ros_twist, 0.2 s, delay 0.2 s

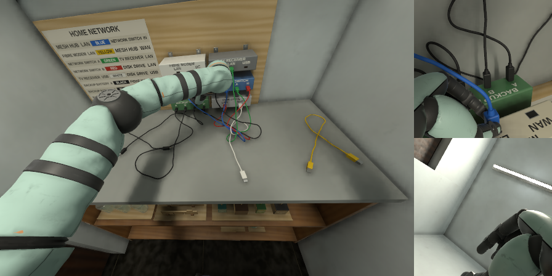R 473 -49 662, 61 71 37, -62 13 77, 16, tips 13 20 104, 12 60 105, 6 36 63. L 747 274 146, 58 82 -3, 5 0 100, 0, tips 15 -32 103, 14 -50 105, 6 -37 53. Base. Head 17 27. Camera 244 25 414, 67 26 -70, 27 -96 -9

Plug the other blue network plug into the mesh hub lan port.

right_twist: {linear: {x: 0.000, y: 0.000, z: 0.000}, angular: {x: 0.00, y: 0.00, z: 0.00}}
right_gripper: {position: 0.016}
right_thumb: {thumb_x: 0.000, thumb_y: 0.000, thumb_z: 0.000}
right_index: {index_x: 0.000, index_y: 0.000, index_z: 0.000}
right_middle: {middle_x: 0.000, middle_y: 0.000, middle_z: 0.000}
left_twist: {linear: {x: -0.007, y: -0.005, z: -0.001}, angular: {x: 0.00, y: 0.00, z: 0.00}}
left_gripper: {position: 0.000}
left_thumb: {thumb_x: 0.000, thumb_y: 0.000, thumb_z: 0.000}
left_index: {index_x: 0.000, index_y: 0.000, index_z: 0.000}
left_middle: {middle_x: 0.000, middle_y: 0.000, middle_z: 0.000}
cmd_vel: {linear: {x: 0.002, y: 0.001}, angular: {z: 0.00}}
head: {pan: 0.00, tilt: 0.00}
